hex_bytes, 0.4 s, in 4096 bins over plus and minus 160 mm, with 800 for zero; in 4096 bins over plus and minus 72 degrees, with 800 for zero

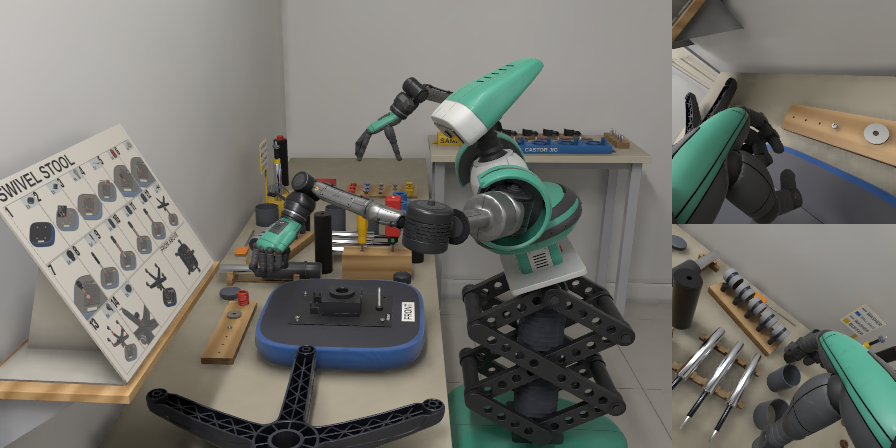R 119 494 2068, 0 100 0, -99 0 10, 96, tips 15 -12 123, 21 106 124, 4 106 125, -13 107 122, -28 104 102. L -160 633 1502, -3 100 0, 69 2 72, 11, tips 18 -29 106, 18 -65 107, 6 -43 74, -10 -40 66, -22 -39 60. Base. Camera 777, -1 32 95, 100 2 0

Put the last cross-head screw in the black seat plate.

8008008008008008000008008008008008008008008008008008008008008008008927388087F27FC82AE2F800800800800800800800800800800800800800800800800800800
